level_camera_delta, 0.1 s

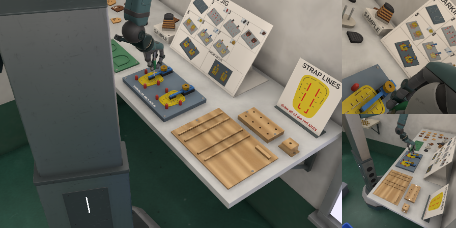R -50 900 1253, 0 100 0, 63 0 78, 2, tips 15 38 124, 24 52 125, 6 57 125. Base. Camera 1823, 1 67 74, 100 -2 0

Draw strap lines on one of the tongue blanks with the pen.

R495501500500499500498t499506498i499499500m500494497 B500500500
